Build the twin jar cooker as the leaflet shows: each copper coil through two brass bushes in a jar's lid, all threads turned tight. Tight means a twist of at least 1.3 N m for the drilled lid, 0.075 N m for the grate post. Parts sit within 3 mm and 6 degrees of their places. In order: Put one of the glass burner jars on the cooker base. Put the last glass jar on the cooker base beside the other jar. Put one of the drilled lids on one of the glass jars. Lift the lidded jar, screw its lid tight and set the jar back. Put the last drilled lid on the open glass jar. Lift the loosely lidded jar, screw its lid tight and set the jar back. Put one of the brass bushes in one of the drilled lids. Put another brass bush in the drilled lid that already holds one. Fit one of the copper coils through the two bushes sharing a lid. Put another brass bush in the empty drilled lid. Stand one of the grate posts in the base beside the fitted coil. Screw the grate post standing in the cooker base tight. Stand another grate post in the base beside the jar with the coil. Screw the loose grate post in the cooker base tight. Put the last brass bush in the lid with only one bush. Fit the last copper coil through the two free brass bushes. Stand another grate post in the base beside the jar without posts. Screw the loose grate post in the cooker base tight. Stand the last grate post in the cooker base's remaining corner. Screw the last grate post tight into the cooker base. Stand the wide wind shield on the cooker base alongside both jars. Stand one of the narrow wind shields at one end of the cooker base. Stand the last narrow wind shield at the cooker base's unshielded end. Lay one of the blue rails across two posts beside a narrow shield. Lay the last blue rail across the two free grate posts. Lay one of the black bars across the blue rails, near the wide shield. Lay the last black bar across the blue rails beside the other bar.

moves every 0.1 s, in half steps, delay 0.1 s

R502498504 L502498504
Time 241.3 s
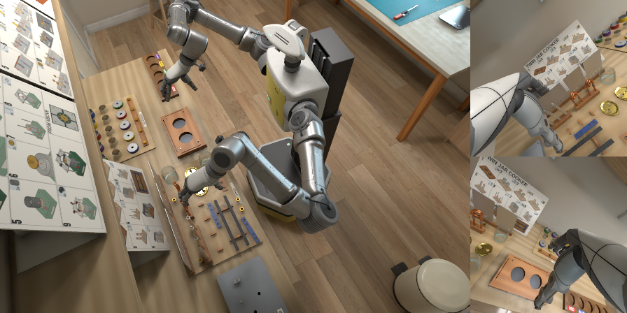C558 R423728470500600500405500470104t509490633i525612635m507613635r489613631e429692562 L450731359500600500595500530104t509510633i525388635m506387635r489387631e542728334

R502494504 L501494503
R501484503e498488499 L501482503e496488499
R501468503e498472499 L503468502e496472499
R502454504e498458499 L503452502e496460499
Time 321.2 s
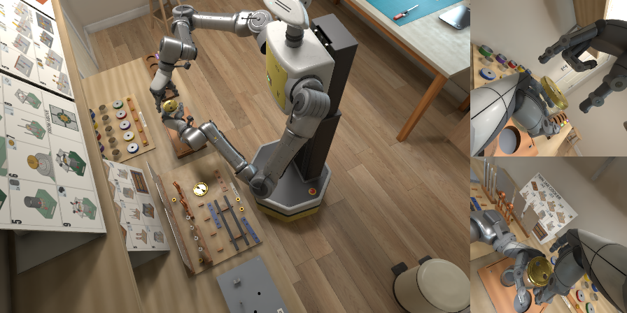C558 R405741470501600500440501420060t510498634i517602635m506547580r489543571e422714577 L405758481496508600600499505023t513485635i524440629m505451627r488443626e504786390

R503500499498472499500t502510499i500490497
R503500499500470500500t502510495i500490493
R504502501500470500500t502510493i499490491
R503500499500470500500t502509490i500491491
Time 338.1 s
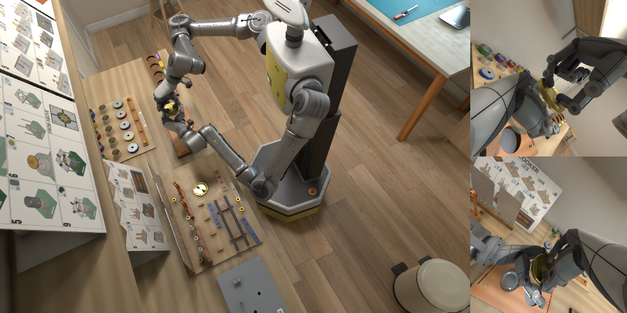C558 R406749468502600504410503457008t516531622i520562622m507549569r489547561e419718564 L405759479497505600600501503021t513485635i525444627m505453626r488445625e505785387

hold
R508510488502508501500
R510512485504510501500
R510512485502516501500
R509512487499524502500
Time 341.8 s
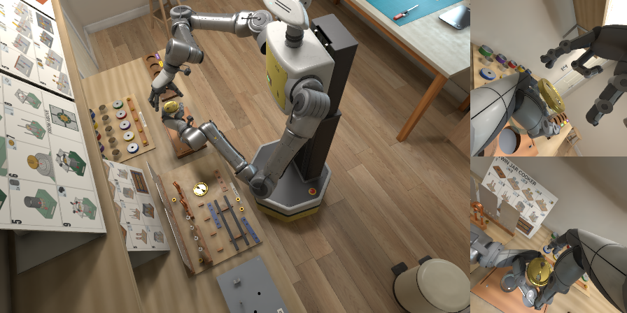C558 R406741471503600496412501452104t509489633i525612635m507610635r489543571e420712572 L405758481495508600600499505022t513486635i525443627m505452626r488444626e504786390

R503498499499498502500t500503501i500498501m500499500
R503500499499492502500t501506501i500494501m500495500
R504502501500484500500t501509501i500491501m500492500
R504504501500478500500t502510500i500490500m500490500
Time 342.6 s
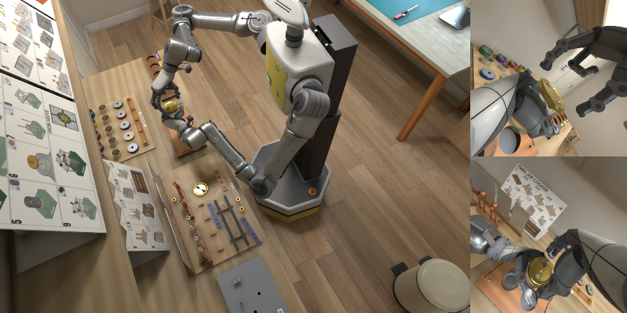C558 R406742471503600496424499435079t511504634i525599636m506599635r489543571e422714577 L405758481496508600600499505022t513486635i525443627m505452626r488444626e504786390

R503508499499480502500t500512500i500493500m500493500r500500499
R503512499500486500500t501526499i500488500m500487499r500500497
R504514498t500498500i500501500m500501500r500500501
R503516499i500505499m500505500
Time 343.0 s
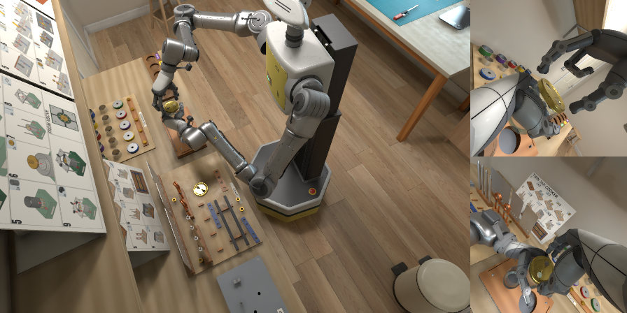C558 R406745471503600496433499426054t514520634i525590636m507590635r489543569e423716579 L405758481495508600600499505022t513486635i525443627m505452626r488444626e504786390

R503516499t498484499r500500502
R503512499i500501500
Rt500499499
Rt500501500
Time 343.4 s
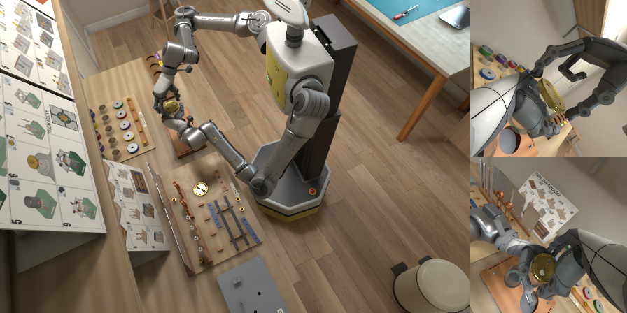C558 R406747471503600496433499426076t511504634i525597635m507597635r489543572e424718579 L405758481495508600600499505022t513486635i525443627m505452626r488444626e504786390

hold
Rt500503501m500499500
Rt501506500i500497500m500496500
Rt501505500i500496500m500495500
Rt501504500i500496500m500495500
Rt501504500i500496500m500495500
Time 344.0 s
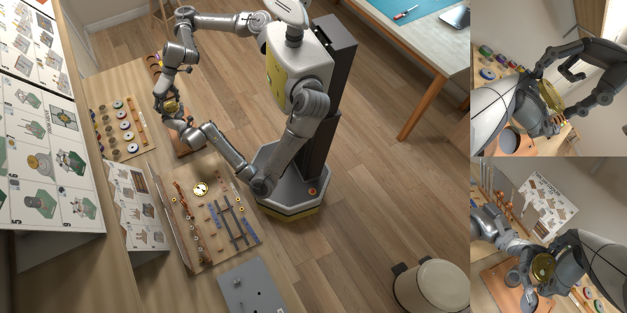C558 R406748471503600496433499426067t512510634i525593636m507593635r489543572e424718579 L405758481495508600600499505022t513486635i525443627m505452626r488444626e504786390

Rt501504500i500496500m500495500
Rt500499500i500496500m500500501
Rt500507500i500498500m500497500r500500499
Rt501518499i500493500m500492499r500500497
Rt502527496i499489499m500487497r500500497
Rt502527496i499488499r500500497
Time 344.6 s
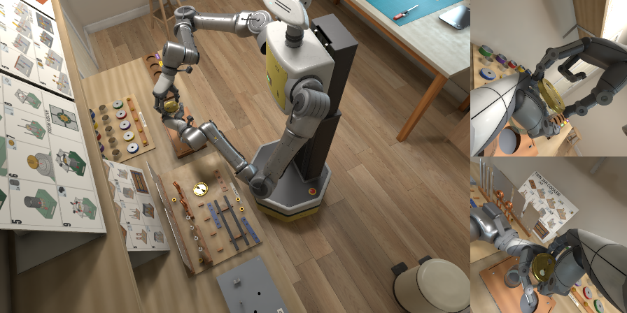C558 R406747471503600496433499426061t512513634i526590636m507590636r489543570e424718579 L405758481495508600600499505022t513486635i525443627m505452626r488444626e504786390

Rt502527496i499486499m500486497r500500497
Rt502527495r500500497
Rt502527495r500500497
Rt502527495r500501497
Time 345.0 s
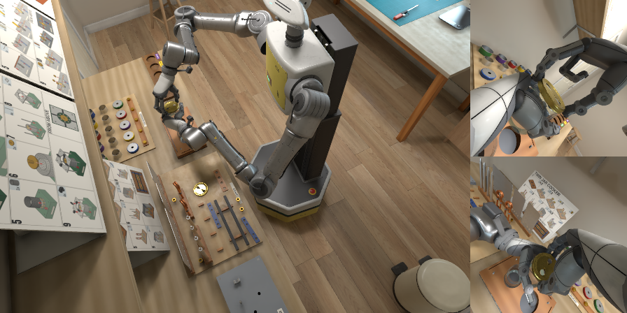C558 R406748471503600496433499426060t512514634i526590636m507589635r489543566e424718579 L405758481495508600600499505022t513486635i525443627m505452626r488444626e504787390

Rt502527495r500501497 Lt503481499i499507497m500506496r500506497
Rt502527495r500501497 Lt501491500i499503499m500503498r500503499
Rt502527495 Lt500501500i499500500m500501500r501500500
Rt502527495r500501498 Li500499500m500499500r500499500
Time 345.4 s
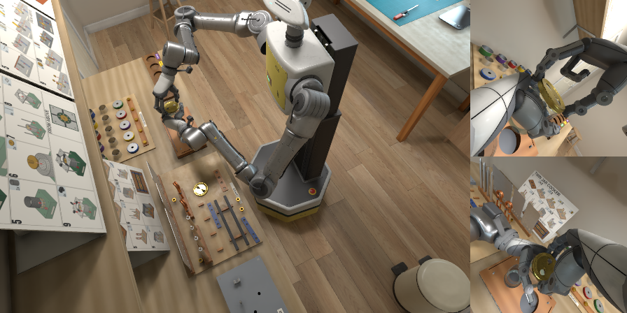C558 R406748471503600496433499426060t513514634i526590636m507589635r489545562e424718579 L405758481495508600600499505023t512487635i525443627m505452627r488444626e504787390

Rt502527495
Rt502527495r500502499 Lt500499500m500500499
Rt502527495 Li500497501m500497501r500497501
Rt502527495 Lt500500499i501490504m500489503r500493502
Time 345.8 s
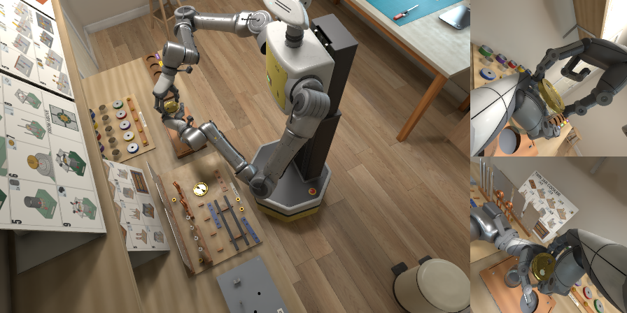C558 R406748471503600496433499426060t513514634i526590636m507589635r489547560e424718579 L405758481496508600600499505029t512490634i525440628m505449627r488441627e504786390

Rt502527495 Li502480506m500480505r501485503
Rt502527495 Lt500501500i500473506m501473506r501478503
Rt502527495 Lt499504500i499478504m501474505r500479503
Rt502527495 Lt499507499i499485501m501480502r500484502
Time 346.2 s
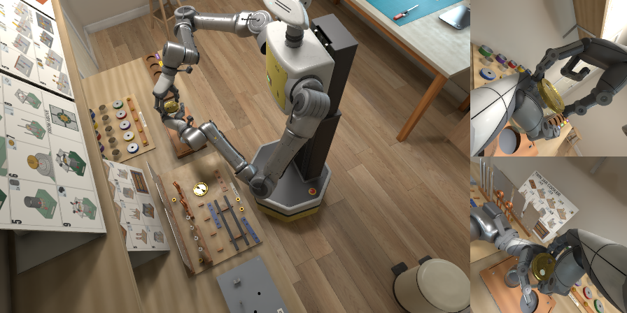C558 R406748471503600496433499426060t513514634i526590636m507589635r489547560e424718579 L405758481496508600600499505055t512490634i526415635m506424634r489421630e504786390

Rt502527495 Lt498510499i499490500m500484501r500486501
Rt502527495 Lt498512499i500490500m500487500r500487500
Rt502527495 Lt498514499i500490500m500488500r500487500
Rt502527495 Lt498514498i500490500m500489500r500489500
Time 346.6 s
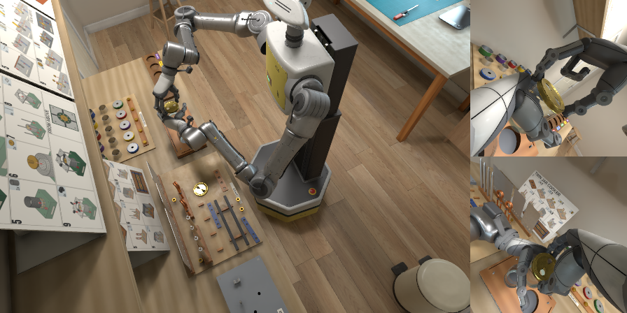C558 R406748471503600496433499426060t513514634i526590636m507589635r489547560e424718579 L405758481496509600600499505086t510503633i525399636m506402635r489402632e504786390

Rt502527495 Lm500489500r500489500
Rt502527495i498486498 Lt499504499i500496500m500491500r500491499
Rt502527495 Lt500499500i500497499
Rt502527495 Lt500497501
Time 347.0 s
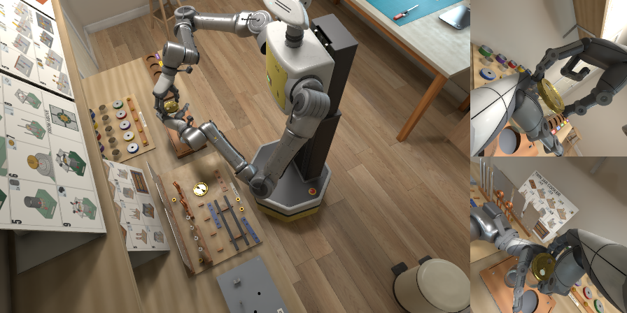C558 R406748471503600496433499426060t513514634i526590635m507589635r489547560e424718579 L405758481496509600600499505104t508514631i525389635m506388635r489388631e504786390

Rt502527495 Lt501496501m500499500r500499500
Rt502527495 Lt501495501i500496499
Rt502527495 Lt501495501
Rt502527495 Lt501496501
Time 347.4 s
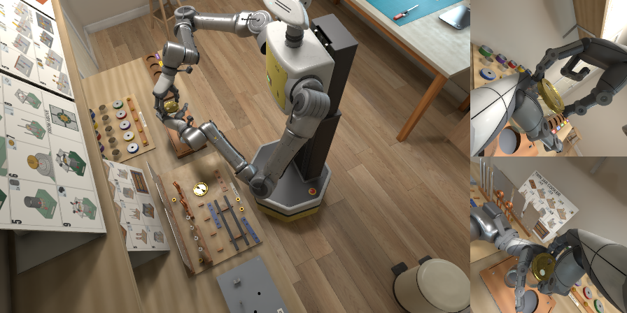C558 R406748471503600496433499426060t513513634i526590635m507589635r489547560e424718579 L405758481495509600600499505104t509508632i525389635m506387635r489387631e504786390

Rt502527495 Lt500497501
Rt502527495
Rt502527495
Rt502527495
Rt502527495
Rt502527495
Rt502527495
Rt502527495
Rt502527495
Rt502527495
Rt502527495
Rt502527495
Rt502527495
Rt502527495
Rt502527495
Rt502527495
Rt502527495
Rt502527495
Rt502527495
Rt502527495
Rt502527495
Rt502527495
Rt502527495
Rt502527495
Rt502527495
Rt502527495
Rt502527495
Rt502527495
Rt502527495
Rt502527495
Rt502527495
Rt502527495
Rt502527495
Rt502527495
Rt502527495
Rt502527495
Rt502527495
Rt501527495i498486499
Rt501527495
Rt501527495
Rt501527496
Rt501527496
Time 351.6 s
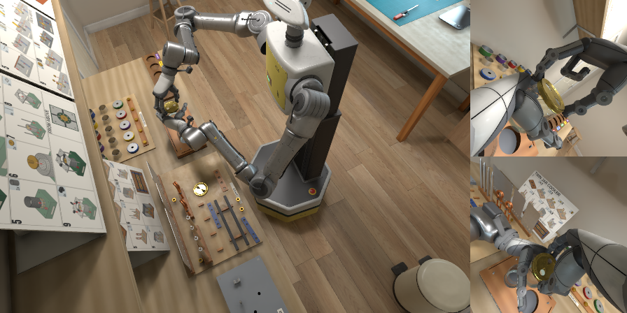C558 R406748471503600496433499426060t513514634i525590635m507589635r489547560e424718579 L405758481495509600600499505102t509506633i525388635m506387635r489387631e504786390

Rt501527495
Rt501527495
Rt501527495
Rt501527495
Rt501527495
Rt501527495
Rt501527495
Rt501527495 L503498492
Rt501527495 L504496483
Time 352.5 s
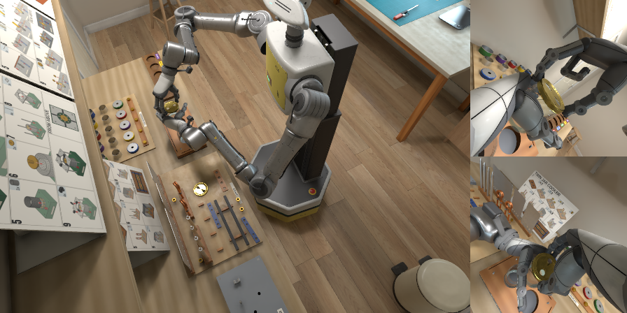C558 R406748471503600496433499426060t512513634i525590635m507589635r489547560e424718579 L405758481495508600600499505102t509506633i525388635m506387635r489387631e504786390

Rt501527495 L504494473t500501500
Rt501527495 L504494469t499504500
Rt501527495 L504494455
Rt501527495 L506492438
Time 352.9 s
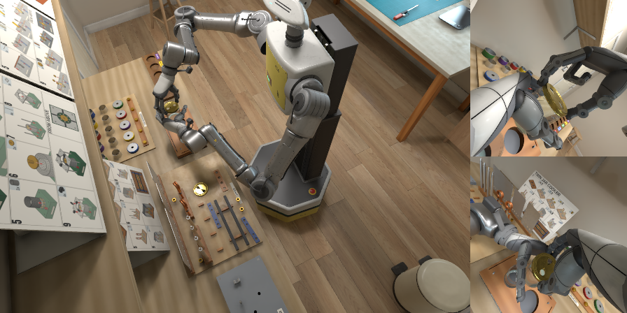C558 R406748471503600496433499426060t513513634i525590635m507589635r489547560e424718579 L405758475495509600600499505104t509509633i525388635m506387635r489387631e506783383

Rt501527495 L506492427t500501500
Rt501527495 L506492424
Rt501527495 L505492436e511448435
Rt501527495 L506492453e508456450
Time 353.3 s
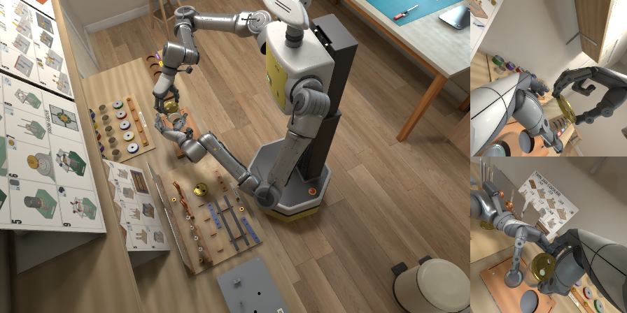C558 R406748471503600496433499426060t513513634i525590635m507589635r489547560e424718579 L405757463495509600600500505104t509510633i525388635m506387635r489387631e509777373

Rt501527495 L505496475e503472471
Rt501527495 L504496491e499486487
Rt501527495 Le497494498
Rt501527495
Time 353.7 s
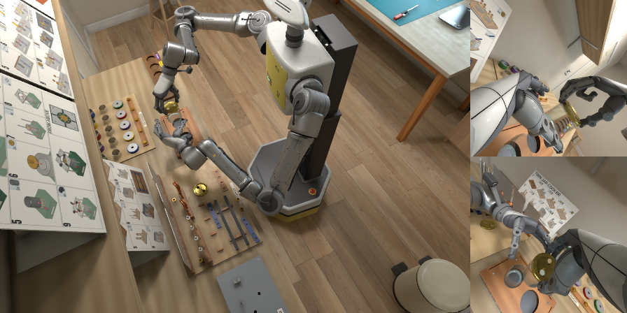C558 R406748471503600496433499426060t513513634i525590635m507589635r489547560e424718579 L406756456495508600600500505104t509510633i525388635m506387635r489387631e510771366

Rt501527495
Rt500527495 L503484495497498501500
Rt500527495 L503462488496498499500
Rt500527495 L507432478491498499500
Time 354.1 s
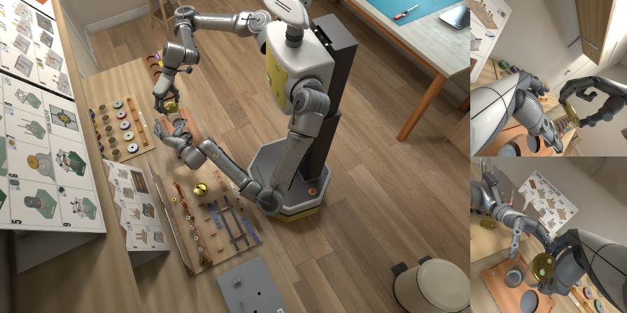C558 R406748471503600496433499426060t513513634i525590635m507589635r489547560e424718579 L406754455495510599600499505104t509510633i525388635m506387635r489387631e510771365

Rt500527495 L509410470488496499500
R502504504500490500500t500527495 L510396464486494500500
R500512510500474500500t500527495 L509390462486496500500
R498520513500464500500t500527495 L509388462484496499500
